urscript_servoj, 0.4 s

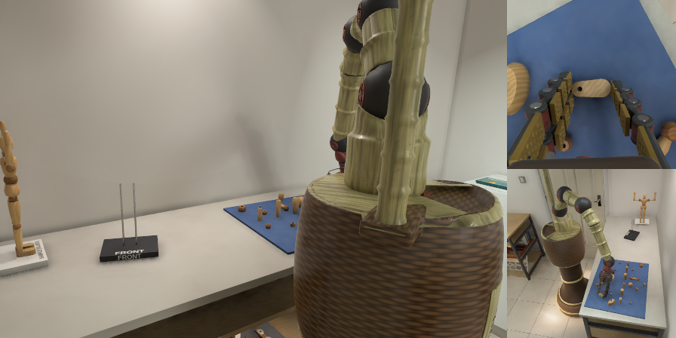R joints 62 40 43 69 -43 32 118, 235 -597 861, -29 -22 -93, -61 79 1, 45. Torso joints 380. Base. Camera -144 776 1341, 52 -82 -24, -84 -54 3
servoj([1.0834, 0.6961, 0.7539, 1.2005, -0.7456, 0.5538, 2.0565])
rq_move(169)
set_torso([0.380])
set_base([0.000, 0.000, 0.0000])

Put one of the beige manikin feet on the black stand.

servoj([0.9725, 0.5238, 0.7930, 1.3292, -0.7196, 0.5898, 2.1228])
rq_move(186)
